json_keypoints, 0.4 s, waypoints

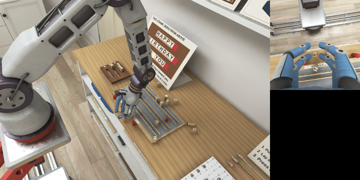R 559 -31 76, -43 5 -90, 12 99 0, 21, tips 18 -19 147, 18 18 147, -18 19 147, -18 -19 146. Base. Camera 294 -554 834, 38 59 -72, 85 -53 1
{"arm": {"points": [611.2, -37.2, 183.7, 556.5, -51.0, 75.9, 561.6, -10.5, 75.8], "thumb": [18.4, -18.5, 146.7], "index": [18.4, 18.3, 146.7], "middle": [-18.4, 18.8, 146.6], "ring": [-18.4, -18.7, 146.5]}, "base": [0.0, 0.0, 0.000]}

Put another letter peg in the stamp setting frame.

{"arm": {"points": [612.0, -37.7, 157.7, 557.2, -51.4, 49.9, 562.6, -10.9, 49.7], "thumb": [18.4, -17.6, 146.7], "index": [18.4, 17.3, 146.7], "middle": [-18.4, 17.9, 146.6], "ring": [-18.4, -18.2, 146.5]}}
